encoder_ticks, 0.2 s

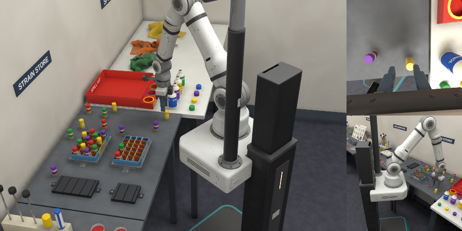R joints -2 31 128 1 20 -35, 464 17 89, 0 1 -100, 58 -81 -1, 37. Torso joints 532. Base. Camera -846 1051 1190, 63 -52 -57, -66 -75 -4
2023,2401,3508,2062,2281,1653,37,532,0,0,2048

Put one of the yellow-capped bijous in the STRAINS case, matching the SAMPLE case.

2053,2423,3499,2050,2267,1634,37,532,0,0,2048
